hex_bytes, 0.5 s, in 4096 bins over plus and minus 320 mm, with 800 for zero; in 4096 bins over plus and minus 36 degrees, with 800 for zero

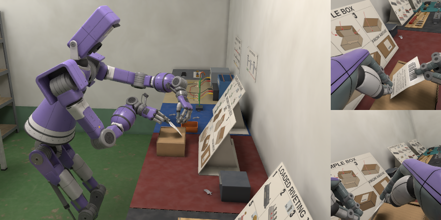R 13 605 1579, 86 50 -5, 14 -33 -93, 0, tips 8 46 123, 18 45 124, 6 43 74, -10 41 66. L 74 625 1623, -32 91 -27, -64 0 77, 0, tips 15 -41 125, 21 -51 126, 4 -50 125, -12 -51 122. Base. Camera 1586, 0 33 94, 100 0 0

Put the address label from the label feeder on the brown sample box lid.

7F47F88067AD84AC9BFFF7FD8237F38077CC7ED8008007F38008007F5800800800800800800FFF800800800800800800800800800800800800800800800
